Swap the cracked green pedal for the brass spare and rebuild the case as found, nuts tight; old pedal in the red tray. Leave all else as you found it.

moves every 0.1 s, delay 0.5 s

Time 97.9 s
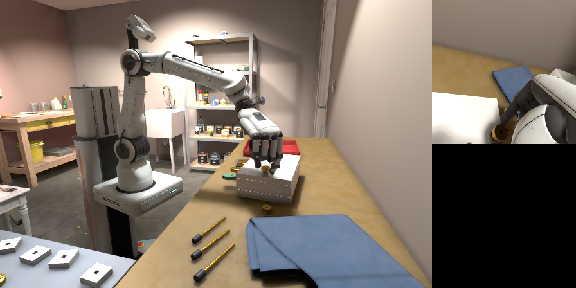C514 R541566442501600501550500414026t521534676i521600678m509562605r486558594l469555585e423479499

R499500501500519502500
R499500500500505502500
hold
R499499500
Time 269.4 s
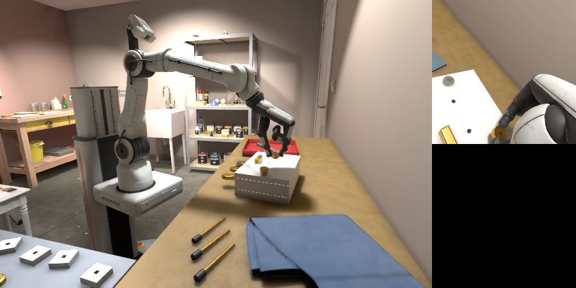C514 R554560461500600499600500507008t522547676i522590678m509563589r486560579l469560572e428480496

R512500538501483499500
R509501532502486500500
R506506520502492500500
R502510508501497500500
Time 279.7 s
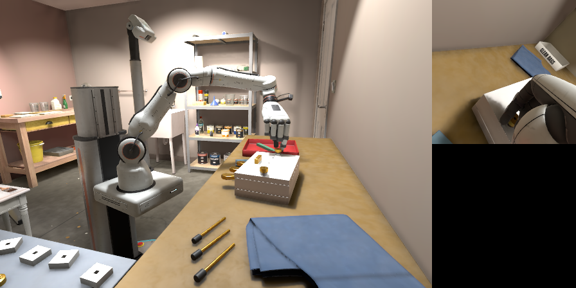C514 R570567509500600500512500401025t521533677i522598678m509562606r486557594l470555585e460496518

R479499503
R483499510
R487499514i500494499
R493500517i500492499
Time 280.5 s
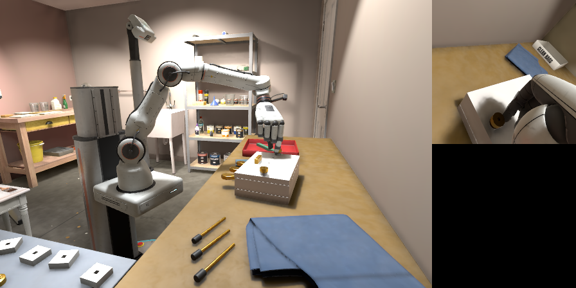C514 R561567504501600500512500401029t521534677i520605679m509562606r486557594l470555585e452490514

R517500501i500501500
R515499494i500504500
R511499489
R506499485i499503501
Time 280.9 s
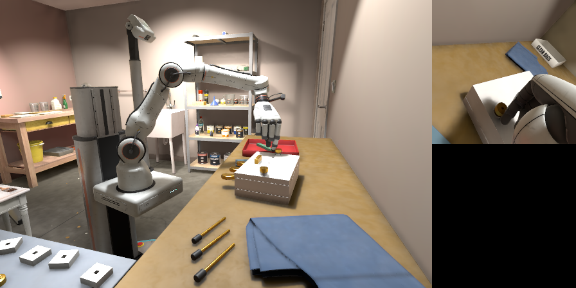C514 R562567511500600500511500401024t521533677i521596678m509562605r486557594l470555585e453491517

R501499483
R494499484
R489499486
R484499490i499503500
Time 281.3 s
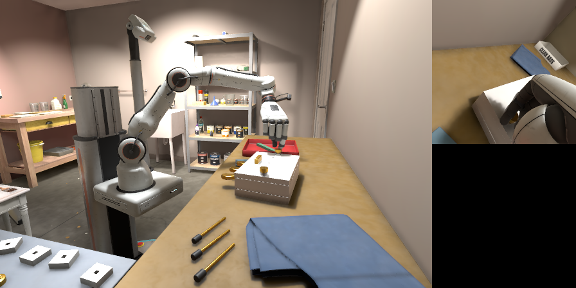C514 R569567511500600500512500401025t521533677i522597678m509562606r486557594l470555585e460495518

R480499495
R487498495i499498499
R500496489i499496499
R505496488i500496499
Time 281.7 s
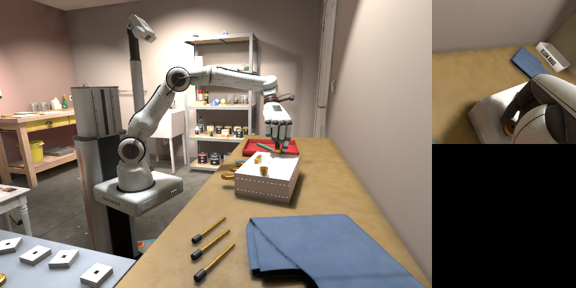C514 R570567504500600500513500401025t521534677i522598678m509562606r486557594l470555585e460495516

Ri500498500
Ri500499500
R499499500
hold
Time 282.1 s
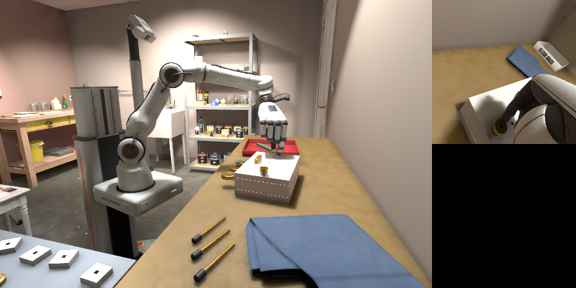C514 R565567500500600500513500401027t521533677i521601678m509562606r486557594l470555585e454491514

R492500506500494499500
R482502514500487499500
R477501516500483500500
R479500512500481500500
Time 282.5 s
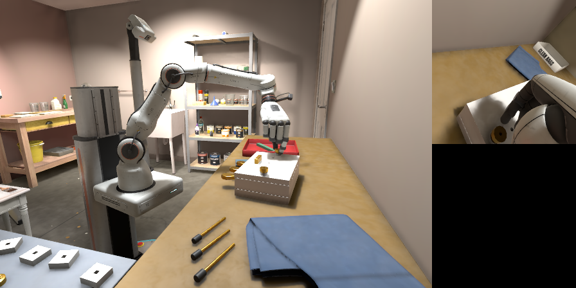C514 R566566498500600500512500401026t521533677i521599678m509562606r486557594l470555585e455492513

R484500511500480500500
R489500513500481500500i501494500
R494499513501481500500
R499499512501481500500i502494499
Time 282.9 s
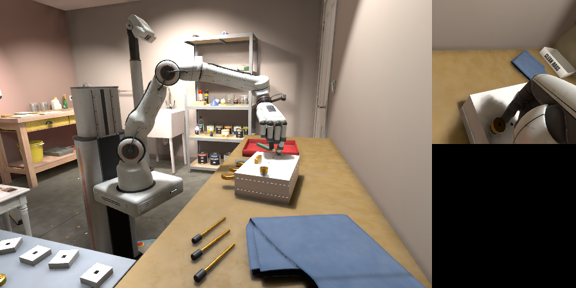C514 R562567502501600500525500403027t521533677i521602678m509562606r486557594l470555585e450488513

R504499508501481500500
R508499505501481500500i501500500
R509498499501481499500i499502500
R510499494501481499500i499503501
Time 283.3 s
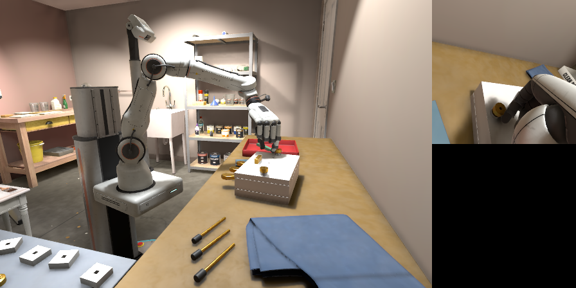C514 R556567507500600499551499414027t521533677i520601678m509562605r486557594l470555585e437483511

R509499488501481499500i499502500
R507498484500482499500
R504498481500482499500
R501498479501482499500
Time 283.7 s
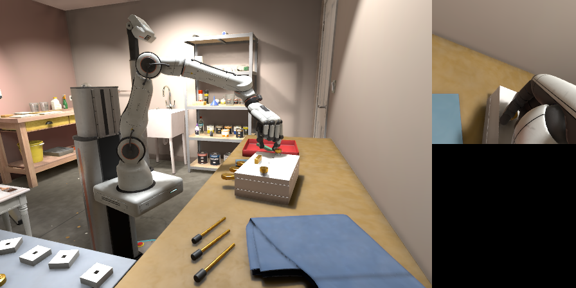C514 R559567510500600500574500432025t521533677i522597678m509562606r486557594l470555585e432481510

R496498477501482499500i499502500
R491499476500482499500
R488499475500482500500i499496500
R486499474501482500500i499493500
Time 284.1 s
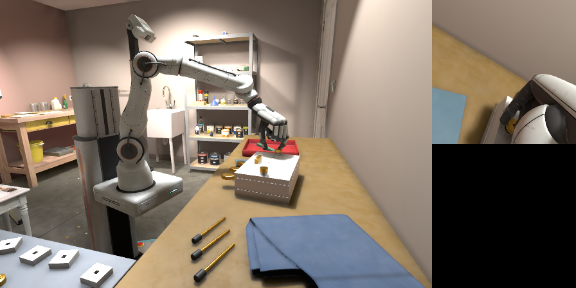C514 R562568506500600499590500456025t521533677i522597678m509562606r486557594l470555585e430480507

R483499480501482500500i500493499
R479499490501482499500
R479498500500482500500i501500500
R481499507500482500500i500501500
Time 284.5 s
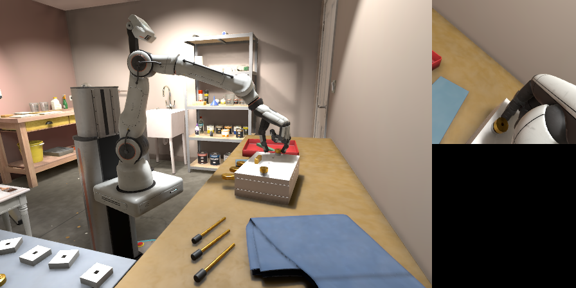C514 R561567497500600499599499483029t521533677i521605678m509562606r486557594l470555585e427480504

R487499513501481500500
R493500516501481501500
R502500516501482501500
R510500516501482501500
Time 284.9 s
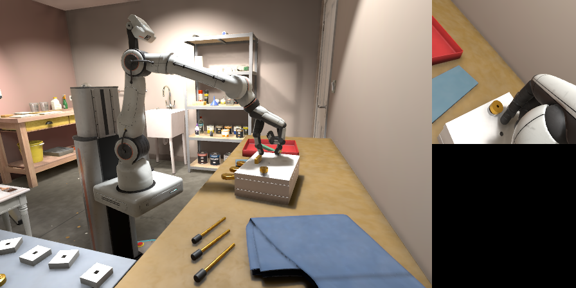C514 R554567490501600499599499511025t521533677i521598678m509562606r486557594l470555585e423479502

R517500513501481501500
R522500508500481501500
R526500500501487500500
R531500493501494500500
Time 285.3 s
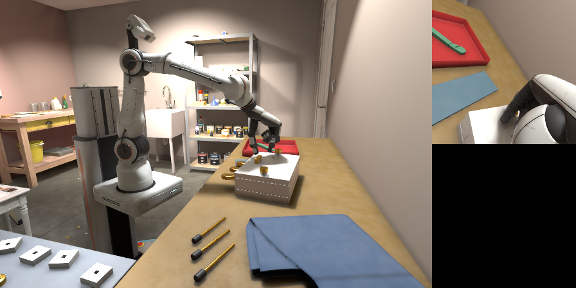C514 R550567496501600499592499539026t521533677i521599678m509562606r486557594l470555585e422479502

R524500492
R510499496
hold
hold
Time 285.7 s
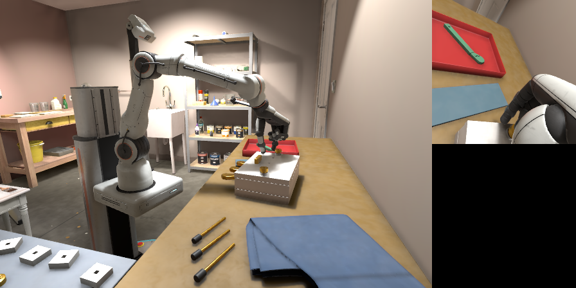C514 R558567501501600499578500562026t521533677i521599678m509562606r486557594l470555585e434482499

Rt501501500
Rt501505500i500496500
Rt500505500
Rt500505500i500496500
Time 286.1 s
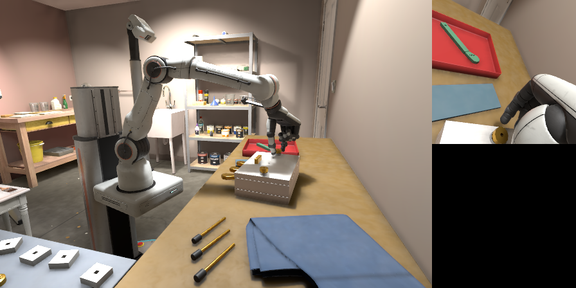C514 R566568499500600500576500565026t521533677i521599678m509562606r486557594l470555585e445486496

Rt500504500i500496500
Rt500504500i500496500
Rt500504500i500496500
Rt500499500i500496500
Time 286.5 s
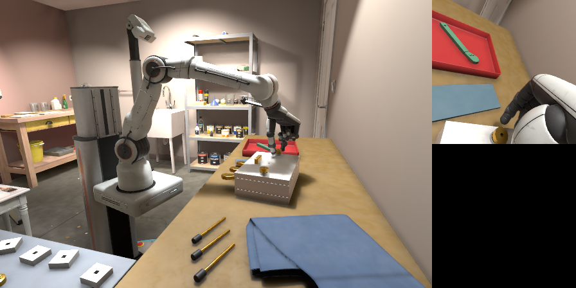C514 R566568499500600500576500564022t522536677i522597678m509562606r486557594l470555585e445486496

Ri500496500
Ri500496500
Ri500495500
Ri500495500
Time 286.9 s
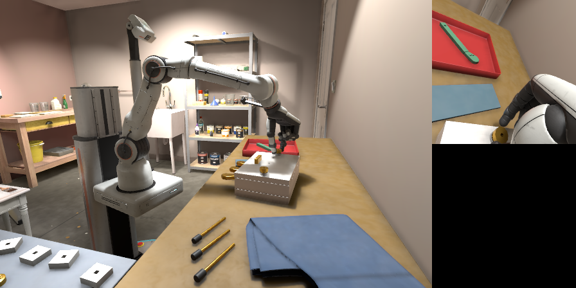C514 R566568499501600500577500564015t522541677i522593678m509562606r486557594l470555585e444486496

Ri500495500
Rt500506499i501495499m500500499r500500499l500500499
Rt501515496i502488495m500500496r500500496l500501497
Rt502523494i504480492m500499495l501500496
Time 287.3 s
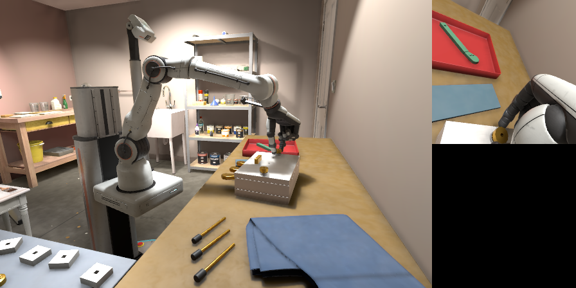C514 R566568499501600500577500564014t522540677i522588678m509562606r486557594l470555585e444486496

Rt502522494i504479492m500500495r500500496l501501496
R499498499500507500500m500500495r500500496l501501496
R499498500500516500500m500500495r500500496
R498498500500522499500m500500496r500501496l500501497
R498498500500524499500m500500496r500501496l500501497
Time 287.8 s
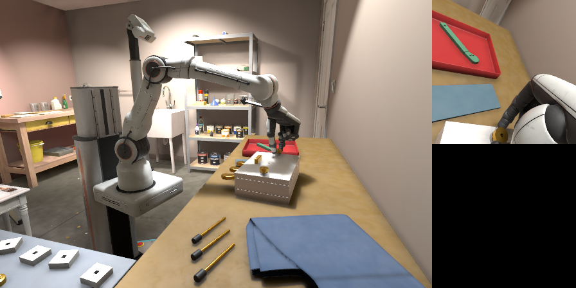C514 R566568499501600500576500564010t522542676i522585678m509562603r486557592l470556583e444486496

R499498500500524499500m500500496r500501496l500501497
R499498499499524500500t504521494m500500496r500501496l500501497
R498499500499523500500m500501496l500501497
R498499500499524500500r499502498
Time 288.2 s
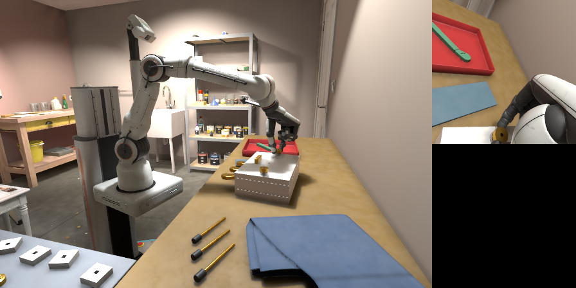C514 R566568499500600500586500551010t521542676i524584678m509562597r486557587l470557578e442485497

R498498500499524500500
R498499500499523500500t505521494i502479493m500501499r499502498
R498499500499523500500
R498498500499524500500
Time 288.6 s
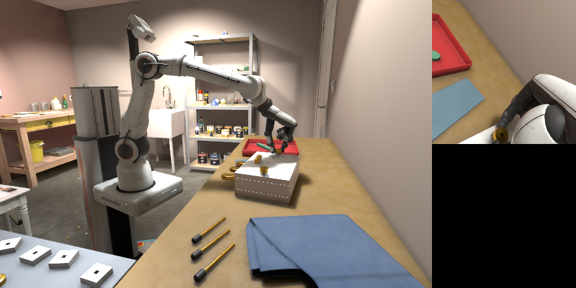C514 R566568499500600500598500518010t520543676i524585678m509562592r486558582l469558574e435482501

R498499500499524500500
R498499500499524500500
R498498500499524500500
R498498500499524500500
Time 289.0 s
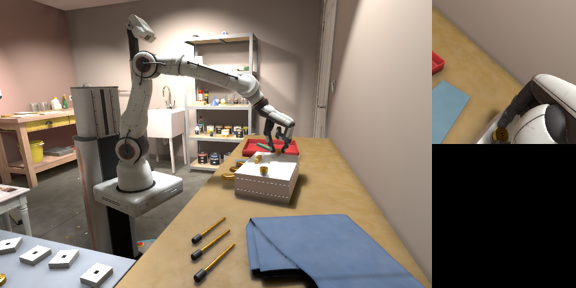C514 R567568498500600501598500482010t521543676i523585678m509563590r485560580l469559573e432481503

R498499501499523501500
R498499501499524501500
R498499501499524501500
R498499501500524501500
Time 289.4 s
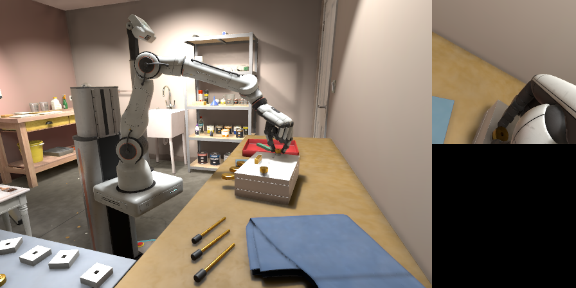C514 R566568498501600501585499448010t522544676i523586678m509564589r485560580l469559572e433481506

R498499501500524501500
R498499501500524501500
R498499501500524501500
R498499501500524501500
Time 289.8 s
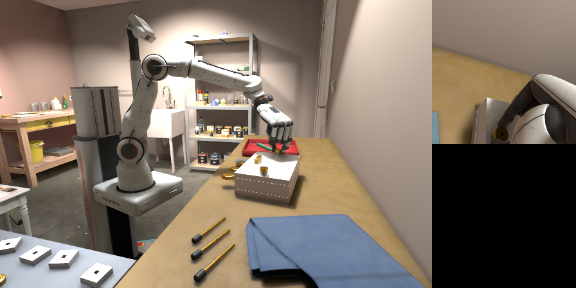C514 R566568498502600500561499421010t522544676i523586678m509564589r485560580l469559572e439483508

R498499501500524501500
R498499501501524501500
R498499501501524501500
R498499502500523501500
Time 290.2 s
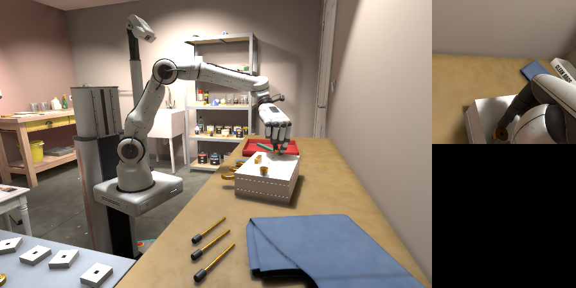C514 R566568498502600500530499404010t522544676i522586678m509564589r485560580l469559572e448487511

R498499502500518501500
R498499502501508501500
hold
Rt502518495r500501499
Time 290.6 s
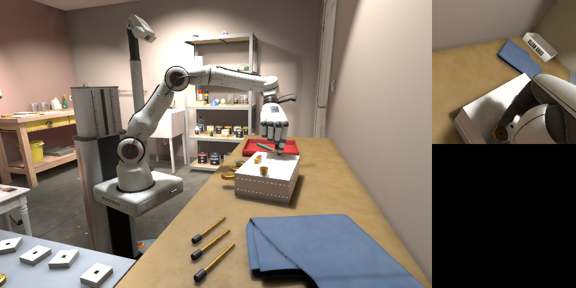C514 R566568498502600500494500400010t523544676i522586678m509564589r485560580l469559572e459494514

R499499500500500500500
hold
Ri503477491
hold
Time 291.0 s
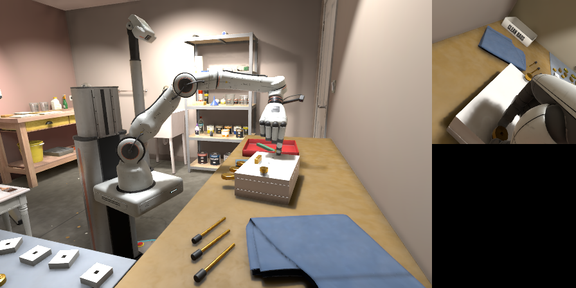C514 R566568498501600499474499403010t523544676i522586678m509564589r485560580l469559572e467501515

hold
R499499500500500500500t502519494i504478492
hold
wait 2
Rt501513497i502485496
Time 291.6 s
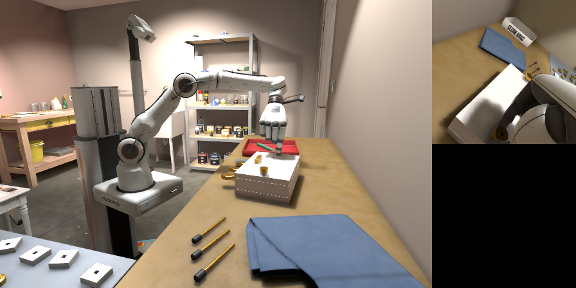C514 R566568498501600499474499403010t523544676i522586678m509564589r486561579l469559572e467501515

Rt500503499i500497499
Rt500499500i500501500r501500500l499500500
Rt500499500i500501500
Rt500498500i500501500
Rt500497500i500502500
Rt500493500i500508499m500500503r499499502l502499503
Rt499492500i499512499m500500506r500495505l501499504
Rt499495500i499509500m500499506r499497508l502496506
Ri499504500m499498510r500499505l501498507
R498498500501495500500m499498510r500500504l500500505
R498498500501480500500i500499500r500500503l501500505
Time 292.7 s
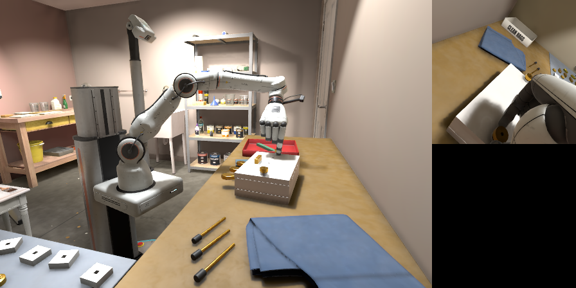C514 R566568498501600499474499403014t522541676i522589678m509564589r487561579l468559572e467501515

R498498501501466500500r500500503l501500503
R498498502500460500500m500501502r500500503
R498498501500458499500r500500503l500500501
R499498501501456499500r500500503
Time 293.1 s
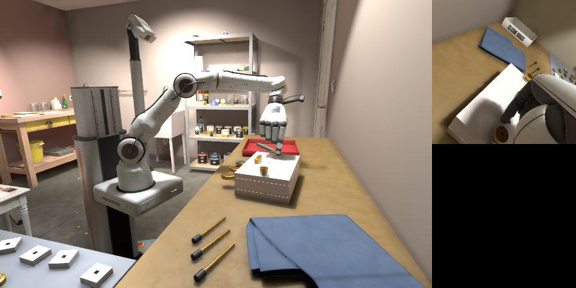C514 R566568498501600499474499403026t522534676i521600678m509562597r486557587l469555579e467501515

R498497500501455499500
R498498500501458498500
R499498500501463498500
R499498500501466498500
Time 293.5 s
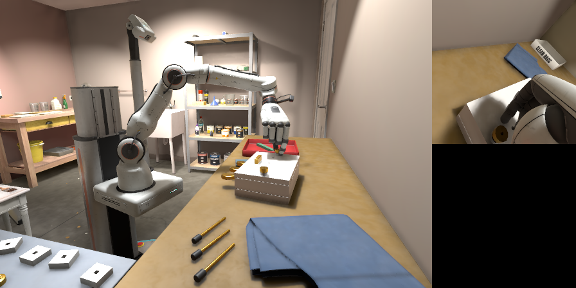C514 R566568498499600500516500401026t521534676i521600678m509561604r486557591l470556584e455491513

R499498500501469498500
R498498499501474498500
R499498499501476499500
R499498499501477499500
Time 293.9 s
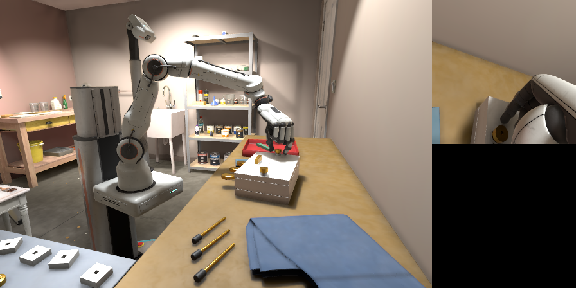C514 R566568498499600500574501432026t521534676i522600678m509562605r486557593l470556584e438483508

R499498499501477499500
R499498499501477499500
R499499499501476500500
R499499499501476500500
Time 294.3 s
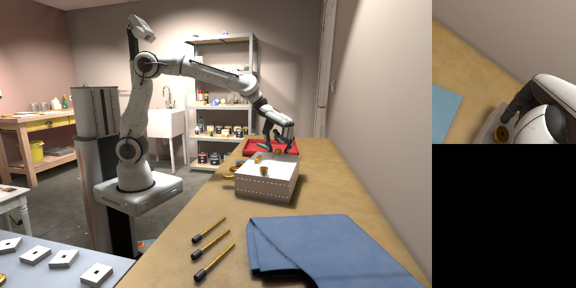C514 R566568499500600499596500473026t521534676i522600678m509562605r486557593l470556584e432481505

R499498500502475500500
R499499500502472500500
R499499499501470500500
R499499499501475500500
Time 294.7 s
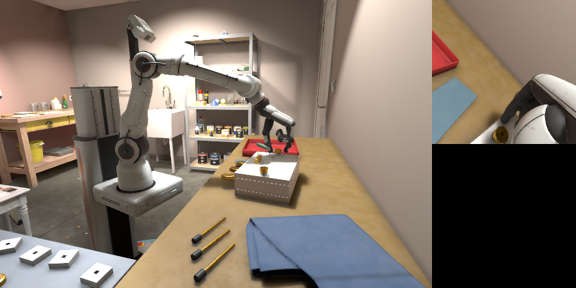C514 R566567499500600499600500508026t521534676i522600678m509562605r486557593l470556584e433481502

R499499500502487500500
hold
hold
R498499500500500500500t500501500i500498500
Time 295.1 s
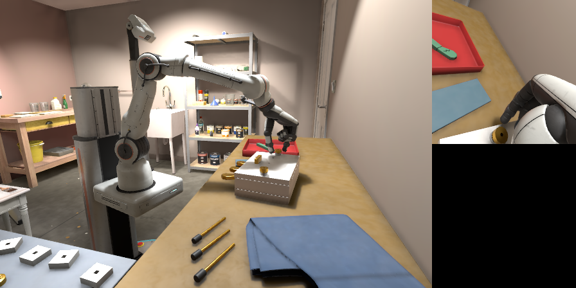C514 R566567499500600499589500545026t521534676i522600678m509562605r486557593l470556584e439483499

Rt500504500i500495500
hold
Rt500504500i500495500
Rt500503500i500495500
